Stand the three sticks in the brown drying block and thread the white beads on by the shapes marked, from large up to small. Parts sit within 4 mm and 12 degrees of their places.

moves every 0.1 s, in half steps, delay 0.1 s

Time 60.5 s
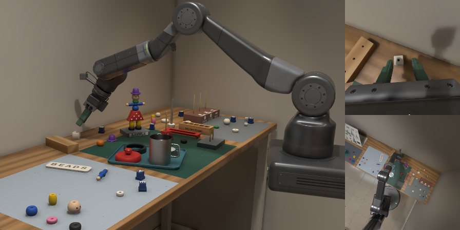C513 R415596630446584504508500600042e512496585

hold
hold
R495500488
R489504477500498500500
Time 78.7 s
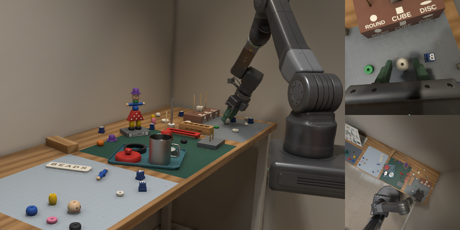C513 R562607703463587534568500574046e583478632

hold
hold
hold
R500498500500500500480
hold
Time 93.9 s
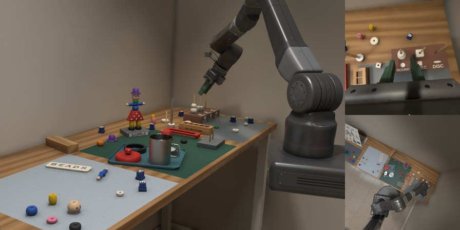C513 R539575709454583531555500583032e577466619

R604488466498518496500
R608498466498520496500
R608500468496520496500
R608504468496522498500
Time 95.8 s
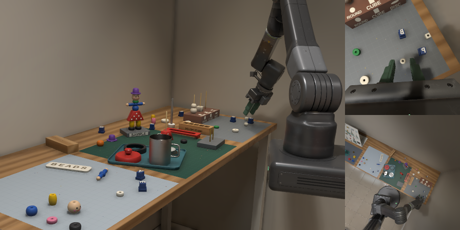C513 R585596699469586540579500561032e595467624

hold
hold
hold
R498512502
R494526506
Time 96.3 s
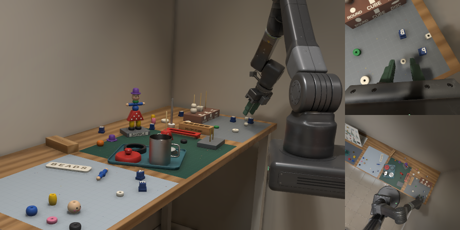C513 R585596699469586540579500561032e595468624

R492544508
R492552506
R496544502
R498528502
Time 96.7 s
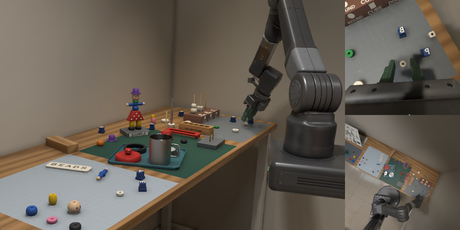C513 R583606700469587539579501561032e594474631

R500512500
R500504498
hold
hold
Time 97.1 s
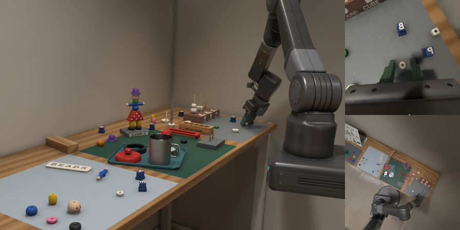C513 R583609701469586540579500561032e594476632

R500498498500500498482
hold
hold
hold
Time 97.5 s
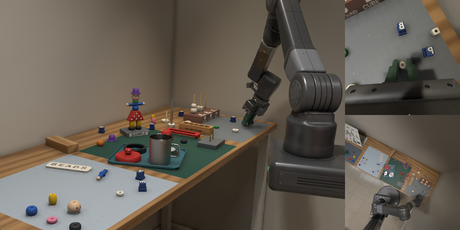C513 R583609701470587539579500561017e594476632

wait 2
R500482498
R500460498
R494428500
R488404501500496500500
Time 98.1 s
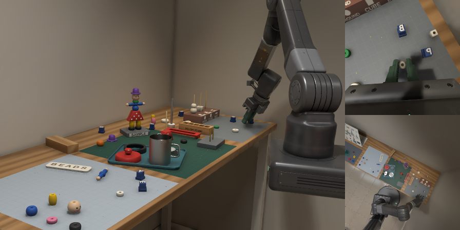C513 R583605701470587540579500561016e594473629

R472396504500492500500
R456400509500488500500
R433414514500484500500
R415432519500482500500
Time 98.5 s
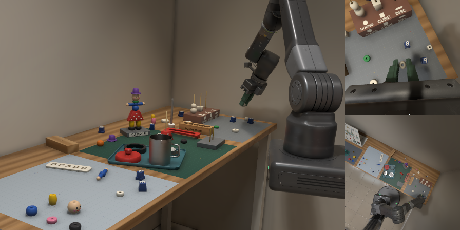C513 R578584702468587538576500565016e592462618

R399456522500480500500
R393472524502478502500
R391488524502478502500
R391496524500480500500
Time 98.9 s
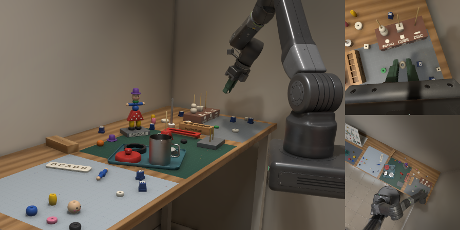C513 R557573707462587533566500576016e584462616

R395504522500482500500
R407508519500484502500
R435510512500490502500
R460506506502494500500
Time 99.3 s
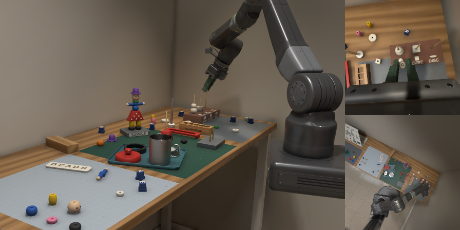C513 R533575712458587526554500584016e572470621

R482500503
hold
R502498498500500502500
hold
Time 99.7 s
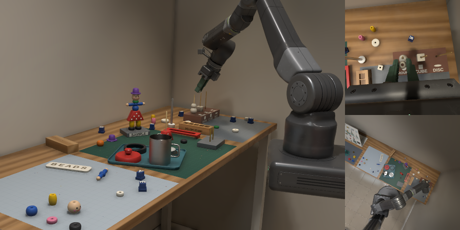C513 R529575713458587526552499585016e570471622

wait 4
R502498498
hold
hold
R492500502
R482502509
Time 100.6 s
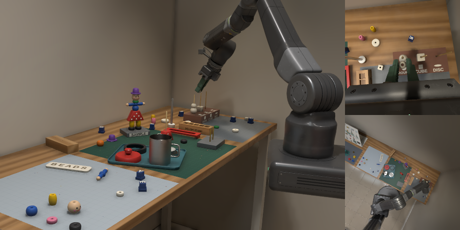C513 R530575713457586526552500585016e571471622

R479504511
R484504509
R492506504
R496508502
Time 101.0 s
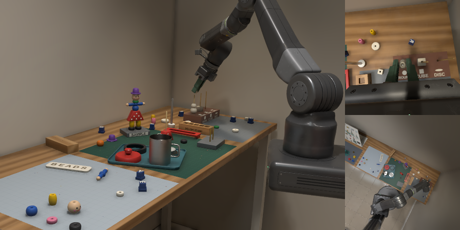C513 R526577715457587526552500585016e569474624

R500512498
R502514498
R502516498
R502520498
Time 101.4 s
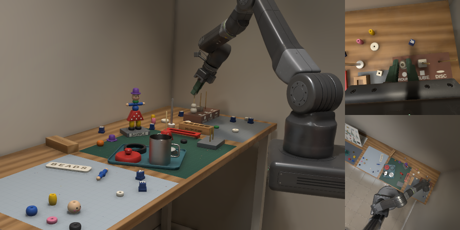C513 R525579716457587526552500585016e568476625

R502530498
R502538498
R500532498
R500520498
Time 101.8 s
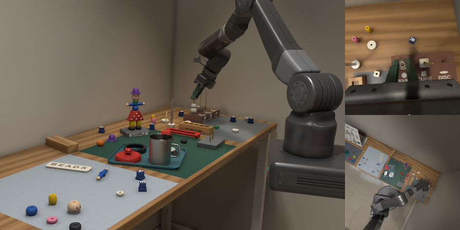C513 R525586716457587526552500585016e567479627

hold
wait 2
R502498498500500500511
hold
hold
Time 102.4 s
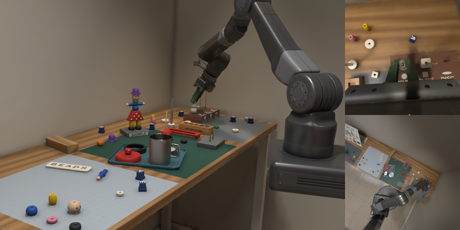C513 R525589716457586526552500585016e566480628

hold
hold
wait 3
R504486496
R510470491
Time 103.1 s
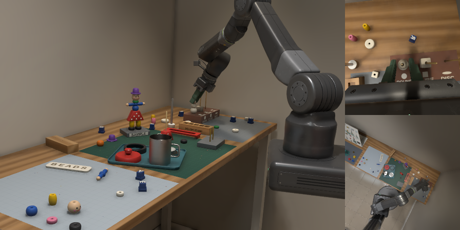C513 R525589716457587526552500585027e567480628

R517444485
R521430477500500500512
R512440457500502500500
R500462438
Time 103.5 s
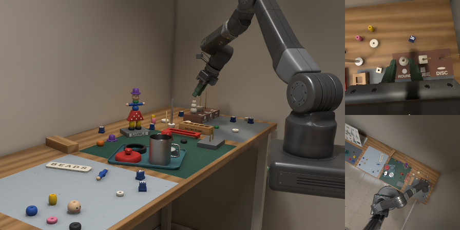C513 R528579713457586526552500585027e570473623

R488492423500504500500
R479516415500506502500
R474546425500508502500
R475568443502510502500
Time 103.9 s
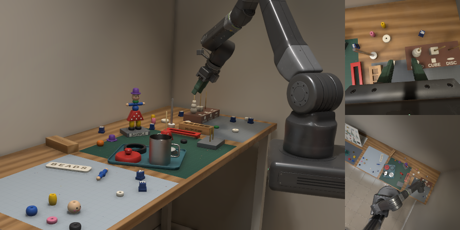C513 R525577696458586528556500583039e568464612

R480580467500510500500
R485572487500508500500
R490554497
R496532500500502500500
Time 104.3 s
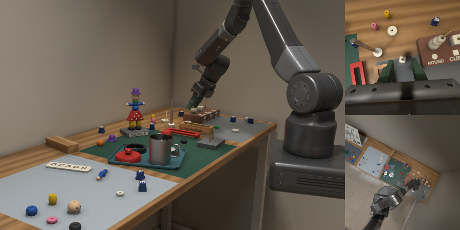C513 R521592690459586531561500580039e563469615

R500512500
hold
hold
R496508502
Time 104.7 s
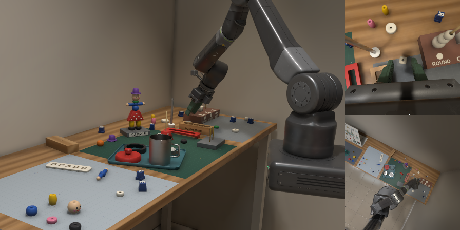C513 R521596690460586531561500579039e561471617

R492524506500496500500
R490542507500494500500
R490550507500494502500
R494542504
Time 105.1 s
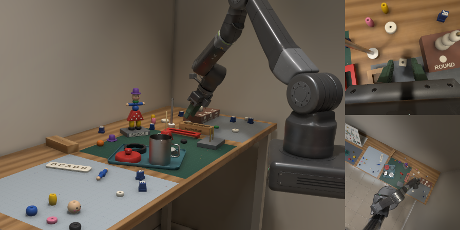C513 R519601692459586530559500580039e559476620

R500528500
R500512498
hold
hold
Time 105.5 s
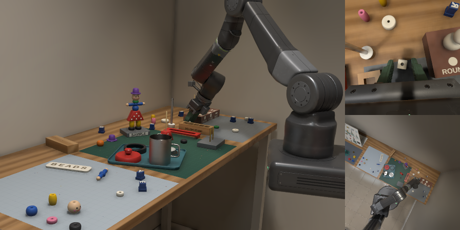C513 R518608693458586530558500581039e558481624

hold
R502498498500500500497
hold
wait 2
R502498498500500500497
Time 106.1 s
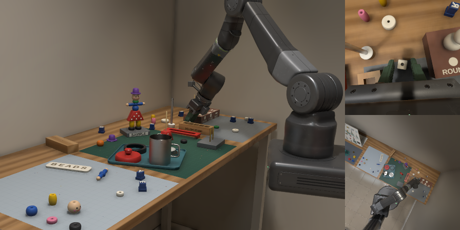C513 R518608692458586530558500581036e558481624

hold
R502496498502500500497
hold
R500498498500500500497
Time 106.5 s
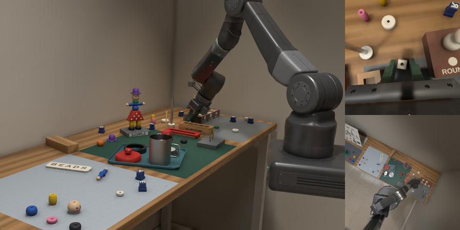C513 R518608692458586530558500581030e558480624

hold
R500498498500500500497
hold
R502498498500500500497
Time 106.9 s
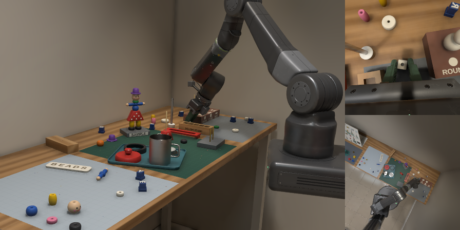C513 R518608692458586530558500581024e557481624

R502498498
R502498498500500500497
hold
R502498498500500500497
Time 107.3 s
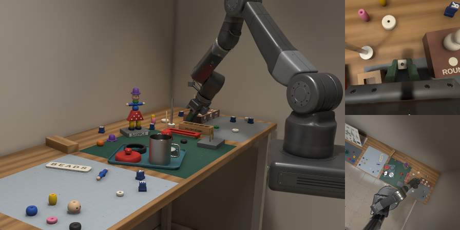C513 R518608692458586530558500581019e557481624

hold
R500498498500500500497
hold
hold
hold
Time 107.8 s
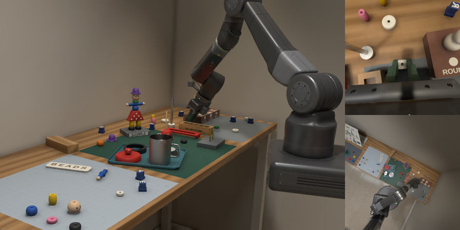C513 R518608692458586530558500581019e557481624

R502484498
R502464498
R502436500
R502414500
R502400498
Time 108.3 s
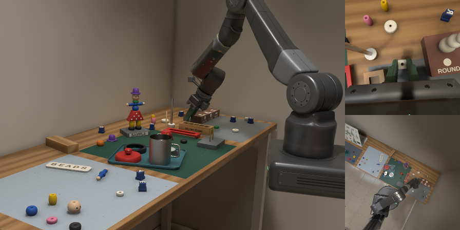C513 R518601692458586530558500581019e559476621

R500398496
R500404498
R502416498
R502440498
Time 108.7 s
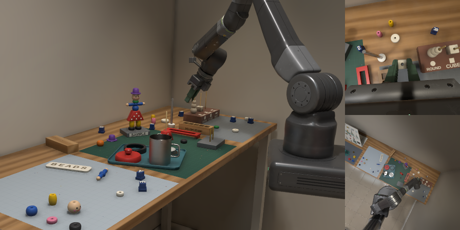C513 R518578692458586530558500581019e565463609

R500462498
R500482500
hold
hold
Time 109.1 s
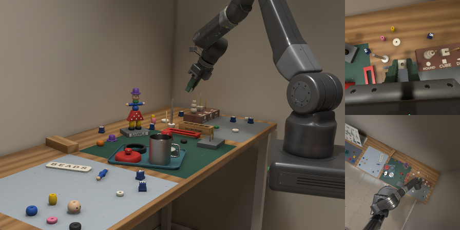C513 R518572692458586530558500581019e566461607

hold
B499499500
B494493500
B485482500
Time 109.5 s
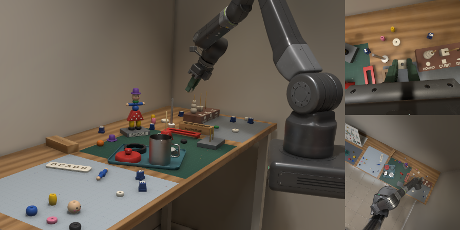C513 R518572693458586530558500581019e566461607

B474470500
B467462500
R504498500 B464459501
B467461501
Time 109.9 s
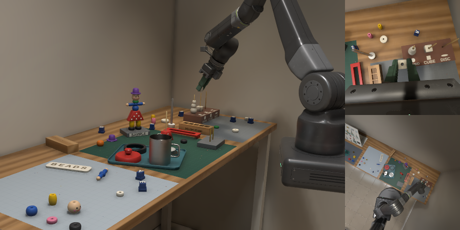C513 R533572703458586530558500581019e578461616

B473468500
B483480500
B493493500
hold
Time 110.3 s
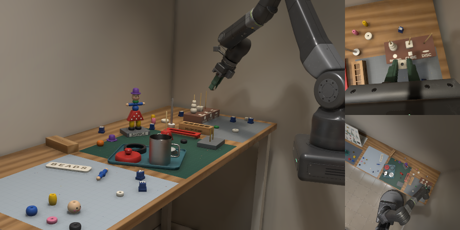C513 R545571712458586530558500582019e593461627

hold
hold
hold
hold
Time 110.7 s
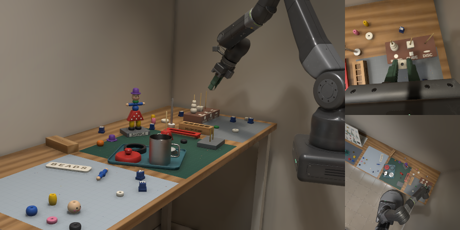C513 R544572712458586530558500581019e593461627

hold
R500498500
R497502512500498500500
R490506527500496500500
R481510545500492500500
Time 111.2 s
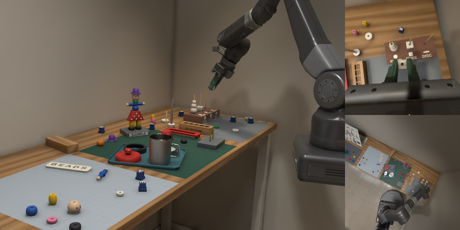C513 R544572713458586529557500582019e592462628

R477512557502490502500
R481512549502492502500
R488506531
R495498512
